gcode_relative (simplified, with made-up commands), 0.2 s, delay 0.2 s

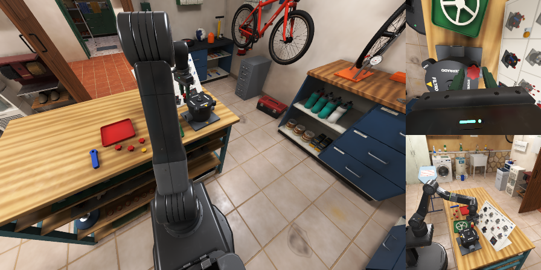R 593 -184 162, 0 0 -100, 93 38 0, 42. Base. Camera -95 -29 586, 62 -24 -74, -36 -93 0

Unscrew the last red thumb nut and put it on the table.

G91 G1 X0.0 Y-0.2 Z0.5 A-0.1 B-0.4 C-22.2 S1.6
